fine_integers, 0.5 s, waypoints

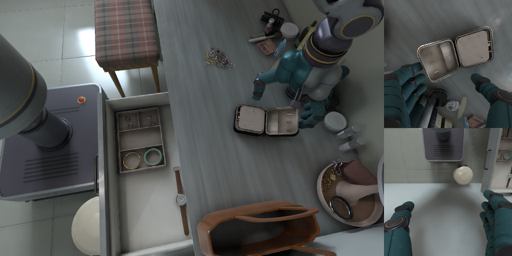R 550 55 1093, 0 0 -100, 0 100 0, 202, tips 0 -119 232, 37 116 235, 0 116 235, -37 116 235. L 269 1021 819, 2 6 -100, -61 -79 -6, 138, tips 0 85 232, 37 -82 235, 0 -82 235, -37 -82 235. Camera 551 634 1434, -37 11 -92, 18 98 5
54971,5540,109257,2,-31395,32,20170,0,-11902,23208,3685,11633,23473,0,11633,23473,-3685,11633,23473,26900,102085,81945,-29173,9874,-6,13828,0,8470,23231,3685,-8188,23478,0,-8188,23479,-3685,-8188,23479

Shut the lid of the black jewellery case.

54979,5549,109251,1,-31407,15,20170,0,-11900,23209,3685,11633,23473,0,11633,23473,-3685,11633,23473,25693,99034,85561,-29157,9868,-5,13897,0,8524,23227,3685,-8189,23471,0,-8189,23471,-3685,-8188,23472
